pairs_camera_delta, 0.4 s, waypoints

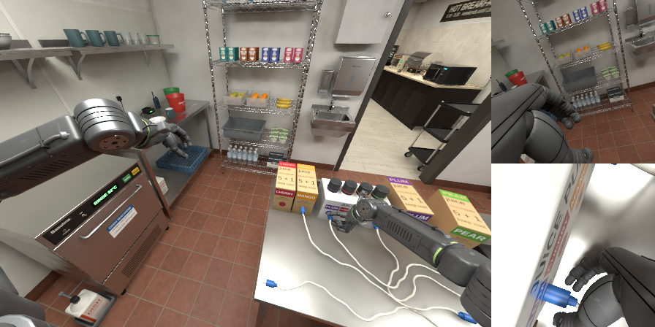R 376 239 715, -59 11 80, 54 79 29, 33, tips 12 16 104, 20 62 105, 6 63 105, -8 34 55, -18 33 49. L -171 -40 470, 38 58 72, 9 75 -65, 32, tips 13 -17 104, 20 -62 105, 5 -62 105, -8 -34 55, -18 -33 50. Base. Camera 682, 0 -80 -60

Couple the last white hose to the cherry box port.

R: position x=+8 y=-1 z=-13 grip=+1 thumb thumb_x=+0 thumb_y=+0 thumb_z=+0 index index_x=+0 index_y=+0 index_z=+0 middle middle_x=-1 middle_y=-1 middle_z=+0 ring ring_x=+0 ring_y=+0 ring_z=+0 little little_x=+0 little_y=+0 little_z=+1 | L: position x=+0 y=+0 z=+0 rotation rx=+0.0 ry=+0.0 rz=+0.0 grip=+1 thumb thumb_x=+0 thumb_y=+0 thumb_z=+0 index index_x=+0 index_y=+0 index_z=+0 middle middle_x=+0 middle_y=+0 middle_z=+0 ring ring_x=+0 ring_y=+0 ring_z=+0 little little_x=+1 little_y=+0 little_z=+0 | base forward=+0 left=+0 turn_left=+0.0
